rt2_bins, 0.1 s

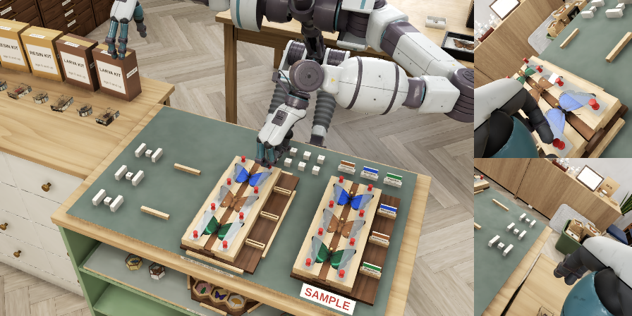R 540 -428 233, 0 0 -100, 100 0 0, 119, tips 21 -14 152, 30 130 154, 6 130 155. L 717 110 72, -1 9 -100, -94 33 4, 7, tips 24 -39 133, 27 -77 135, 9 -55 83. Base. Camera 1681 392 988, -69 -28 -67, -38 93 0

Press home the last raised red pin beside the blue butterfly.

0 128 128 128 128 128 128 0 128 128 128 128 128 128 128 128 128 128 129 125 127 129 128 240 128 128 128 128 128 128 127 129 132 128 128 128
